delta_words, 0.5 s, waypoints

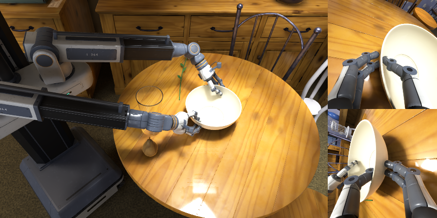R 148 858 621, 74 56 38, -23 73 -64, 4, tips 0 -10 142, 12 12 145, -12 11 146. L 274 858 808, 59 63 -51, -43 -29 -86, 0, tips 0 6 144, 12 -15 145, -12 -7 146. Camera 1692, 0 77 63, 100 0 0

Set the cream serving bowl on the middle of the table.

R up 1 tipright 1 open 18t500489501i500510501m500512500 L right 0 tipaway 0 open 18t500512501i500491501m500489500
